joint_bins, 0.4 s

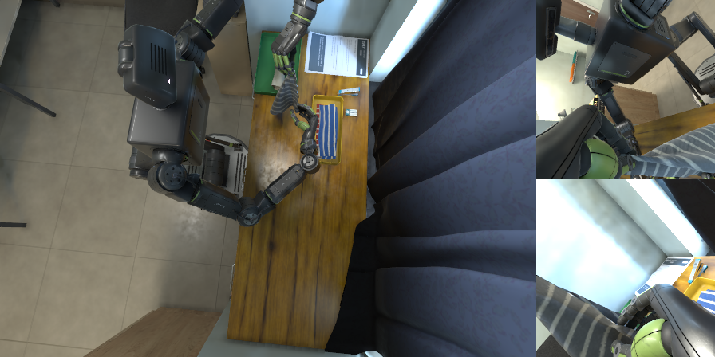R joints 49 16 -49 80 -60 57 -164, 437 109 967, -70 71 -10, 71 70 -1, 19, tips 15 30 124, 21 64 126, 4 64 125, -12 64 122, -28 66 110. L joints 115 49 -82 90 151 -94 -102, 390 145 1165, 26 -43 -86, 86 51 0, 0, tips 12 -39 125, 19 -48 125, 5 -49 125, -13 -47 122, -28 -49 109. Torso joints 356. Base. Camera 367 -360 1922, -2 20 -98, 100 8 0

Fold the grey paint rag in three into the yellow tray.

128 128 128 127 128 128 126 12 128 132 128 128 122 128 128 123 128 128 123 128 128 123 128 128 128 128 128 128 128 128 0 128 128 128 128 128 128 128 128 128 128 128 128 128 128 128 128 128 128 128
